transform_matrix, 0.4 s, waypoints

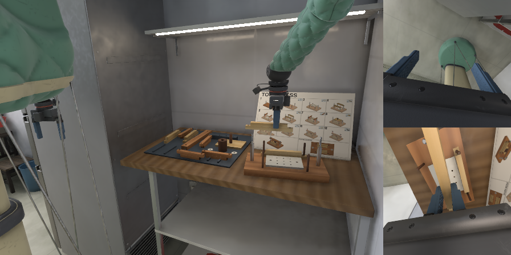R 551 -698 986, 0 0 -100, 99 -16 0, 17. L 366 228 965, 0 0 -100, 0 -100 0, 110. Base. Camera -425 -631 1265, 92 27 -28, 26 -96 -5
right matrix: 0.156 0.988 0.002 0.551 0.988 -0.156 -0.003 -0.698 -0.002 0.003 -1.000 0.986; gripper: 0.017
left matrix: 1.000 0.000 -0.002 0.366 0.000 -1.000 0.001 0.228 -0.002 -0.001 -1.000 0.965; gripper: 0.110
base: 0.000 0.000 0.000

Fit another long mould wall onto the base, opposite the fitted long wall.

right matrix: 0.060 0.998 0.003 0.484 0.998 -0.060 -0.001 -0.751 -0.001 0.003 -1.000 0.988; gripper: 0.000
left matrix: 1.000 0.000 -0.002 0.366 0.000 -1.000 0.000 0.228 -0.002 0.000 -1.000 0.965
